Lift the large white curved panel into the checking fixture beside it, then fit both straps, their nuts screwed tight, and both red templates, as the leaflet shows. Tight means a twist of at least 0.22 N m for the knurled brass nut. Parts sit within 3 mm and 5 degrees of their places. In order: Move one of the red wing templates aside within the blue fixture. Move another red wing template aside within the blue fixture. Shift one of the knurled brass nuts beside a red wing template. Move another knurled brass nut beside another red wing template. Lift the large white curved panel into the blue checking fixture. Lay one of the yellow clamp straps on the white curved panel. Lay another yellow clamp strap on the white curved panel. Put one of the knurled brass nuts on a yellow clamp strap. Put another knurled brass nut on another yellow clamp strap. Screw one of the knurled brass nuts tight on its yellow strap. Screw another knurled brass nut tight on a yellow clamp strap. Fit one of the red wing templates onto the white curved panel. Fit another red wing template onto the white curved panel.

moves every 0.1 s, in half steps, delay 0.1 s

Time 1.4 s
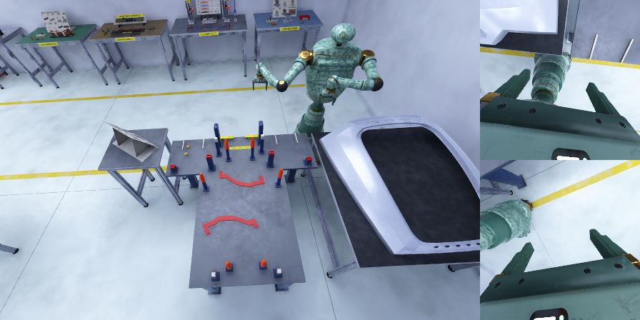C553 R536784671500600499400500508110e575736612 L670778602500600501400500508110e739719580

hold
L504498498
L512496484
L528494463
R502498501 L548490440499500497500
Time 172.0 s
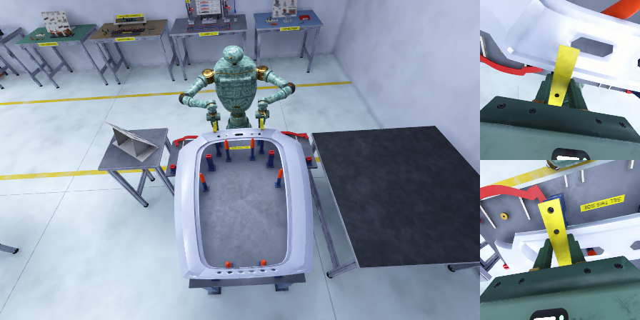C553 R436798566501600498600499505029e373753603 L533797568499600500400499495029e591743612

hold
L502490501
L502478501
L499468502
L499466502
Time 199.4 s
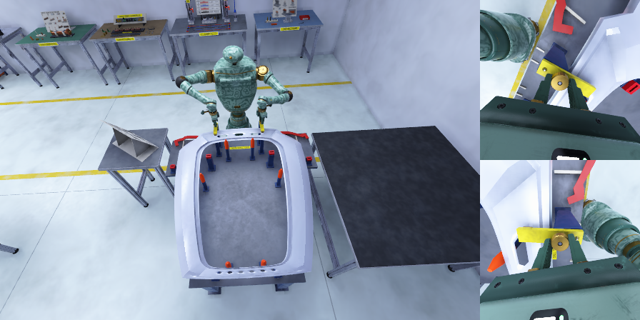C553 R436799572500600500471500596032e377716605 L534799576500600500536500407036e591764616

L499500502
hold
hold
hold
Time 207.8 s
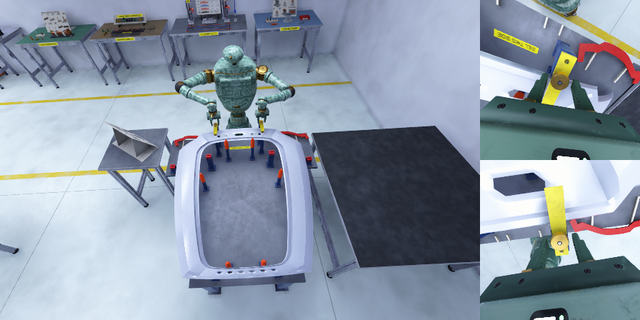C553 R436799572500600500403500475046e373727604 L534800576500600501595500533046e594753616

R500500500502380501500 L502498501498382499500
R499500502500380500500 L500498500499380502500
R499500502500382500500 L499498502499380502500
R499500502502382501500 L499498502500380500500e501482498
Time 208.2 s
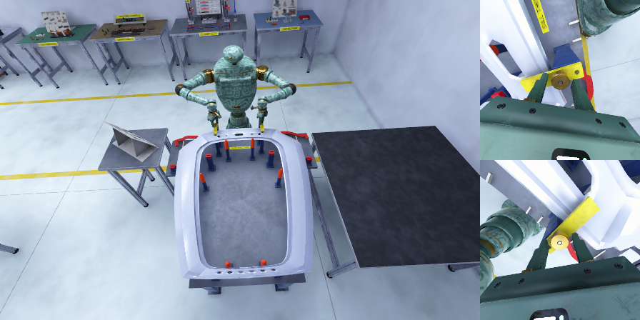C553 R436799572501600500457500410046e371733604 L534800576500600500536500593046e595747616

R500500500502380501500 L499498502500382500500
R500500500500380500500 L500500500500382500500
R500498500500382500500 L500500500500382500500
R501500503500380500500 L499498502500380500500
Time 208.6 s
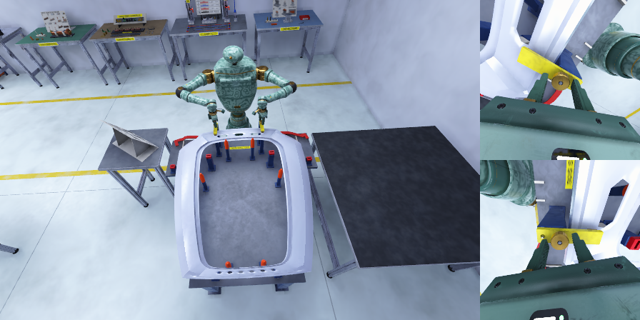C553 R436799572501600500541500409046e370738604 L534800576500600500453500588046e595743615

R502500501502380501500 L499498502500380500500
R500500500501380503500 L502498501499380502500
R500500500500380500500 L502498501499380502500
R501500503500382500500 L499498502500382500500
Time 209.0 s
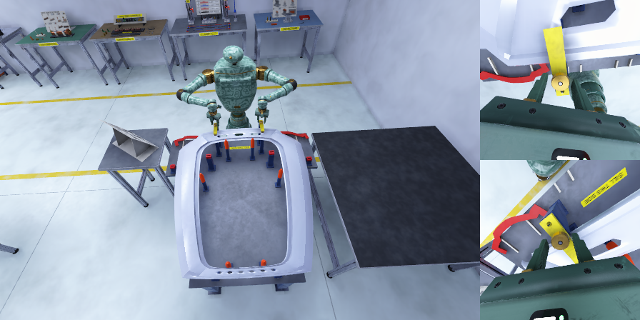C553 R436799572500600500596500473046e371744604 L534800576500600500402500520046e594737615

R499498502500382500500 L499498502500382500500
R499500502502380501500 L500500500500382500500
R500500500502382501500 L500500500500380500500
R500500500502382501500 L499498502500380500500
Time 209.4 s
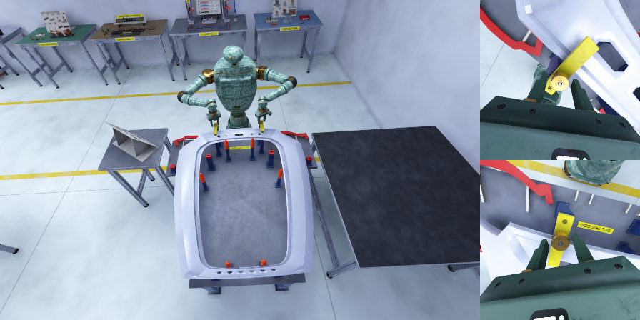C553 R436799572500600500583500556046e371749605 L534800576500600501421500438046e594732615

R499500502502388501500 L499498502497388501500
R499500502500428500500 L499498502498430499500
L502498501500474500500
hold
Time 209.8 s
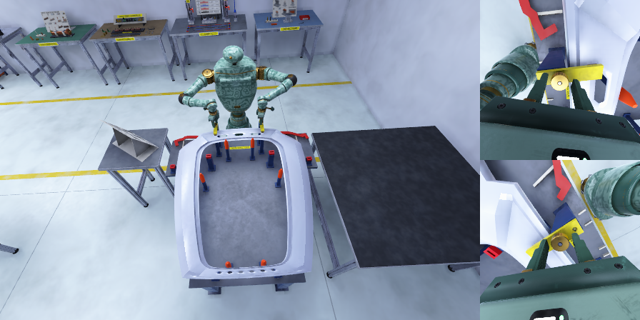C553 R436799572500600500533500595046e371754605 L534800576500600500474500403046e592726615

L500500500
R501498503500500500460 L499500502500500500460
R499498502500500500460 L499500502500500500460
R500500500500500500461 L499498502500500500460
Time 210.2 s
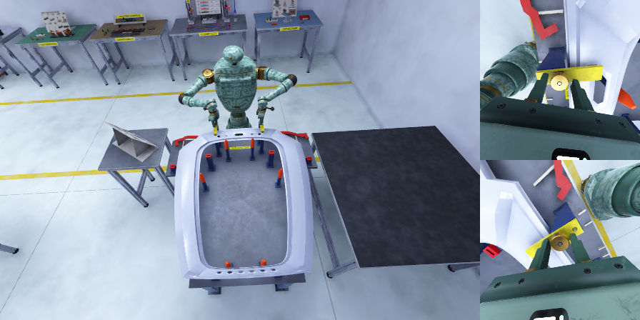C553 R436799572500600500532500595032e371754605 L534800576500600500475500403032e592726615

L500498500500502500490
R500500500500508500500 L500498500500510500490
R500500500500548500500 L500498500500548500490
R500500500500592500500 L500498500500592500500
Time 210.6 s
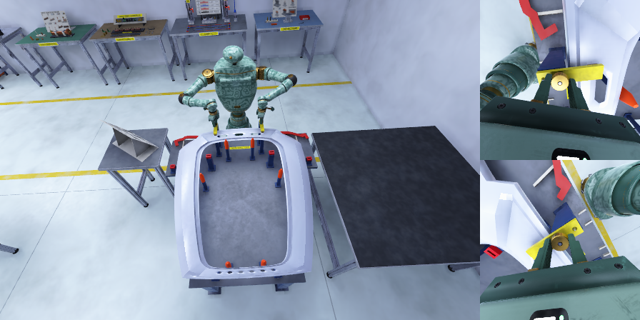C553 R436799572500600500538500593032e371754605 L534800576500600500469500405032e592727615

R500500500498616499500 L500498500500614500500
R500500500498620499500 L500498500500618500500
R498500499498620499500 L500498500500620500500
R498500499497620501500 L500498500500620500500
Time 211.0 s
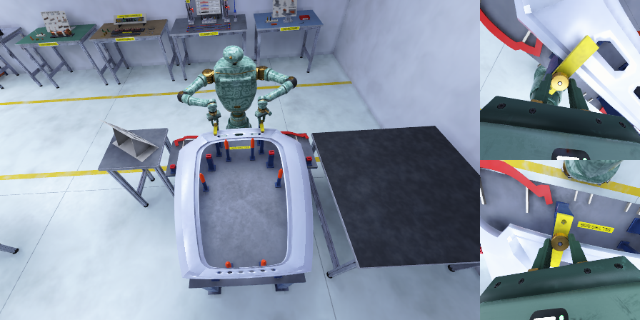C553 R436799572500600500594500535032e371749605 L534800576500600500409500458032e594731615

R498500499497620501500 L502498501500618500500
R498498499497620501500 L502498501500618500500
R498498499497618501500 L502498501501620498500
R497498498497618501500 L502498501501620498500
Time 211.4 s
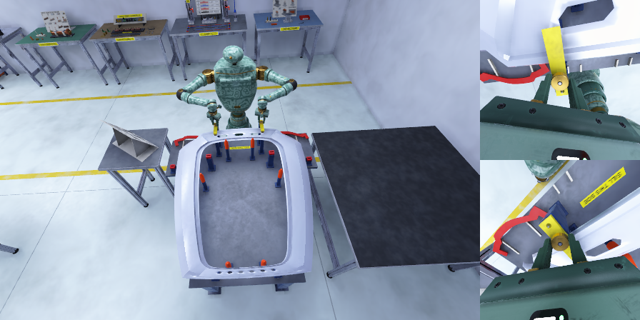C553 R436800572501600501587500451032e370743604 L533800576500600500409500542032e595737615

R496498500497620501500 L502498501501620498500
R496498500497620501500 L502500501501618498500
R496498500497620501500 L503500499501620498500
R496498500497620501500 L503500499501620498500
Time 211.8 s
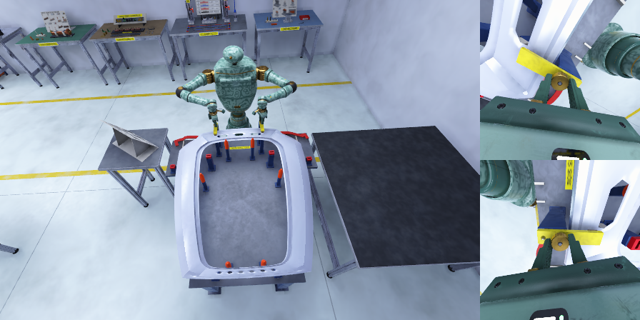C553 R436800572501600501519500402032e371738604 L533800576500600500474500597032e595742615

R497498501497620501500 L503500499501620498500
R496498502499620502500 L503500499501620498500e499532502
R496498502499620502500 L503500499501620498500
R496498502499620502500 L503500499501620498500
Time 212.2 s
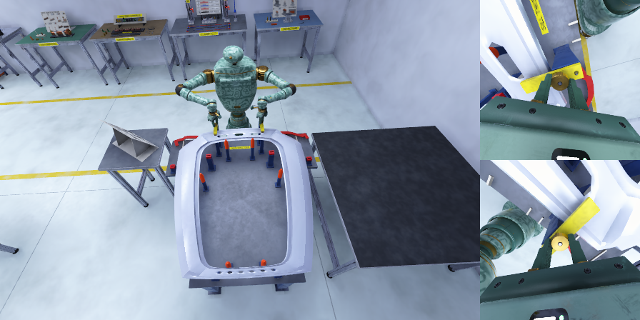C553 R436800572501600500437501422032e371733604 L533800576500600500557500582032e595748616

R496498502499620502500 L503500499498620499500
R498498503499618502500 L503500499498618499500
R498498503499618502500 L503500499500618500500
R498498503497620501500 L501500498500620500500
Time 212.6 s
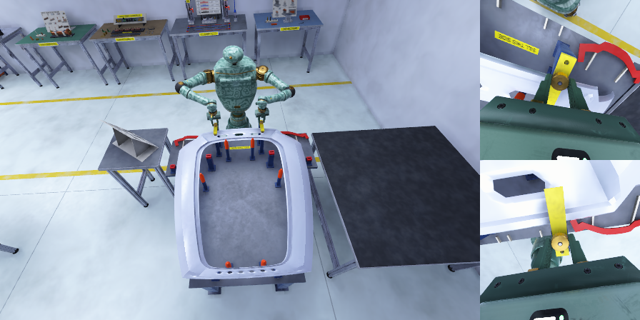C553 R436800572501600500400501498032e373727604 L533800576500600500600500509032e594754616

R498498503497618501500 L501500498500620500500e490534501
R500498504500618500500 L501500498498620499500
R501498503500618500500 L501500498500618500500
R501498503500612500500e518462501 L501500498500610500500
